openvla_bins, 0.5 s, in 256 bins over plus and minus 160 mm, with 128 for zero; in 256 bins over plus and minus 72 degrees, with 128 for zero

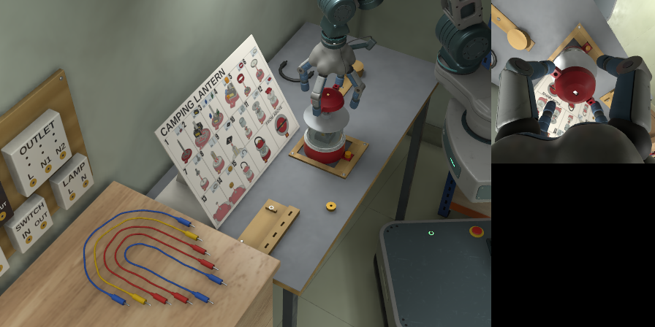R 210 -174 1771, 3 70 71, -51 62 -59, 103, tips 0 -54 157, 66 0 157, 0 67 158, -66 0 158. Base. Camera 1370, -3 -68 -73

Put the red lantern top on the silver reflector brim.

128 131 131 128 128 128 140 128 128 128 128 128 128 128 128 128 128 128 128 128 128 128
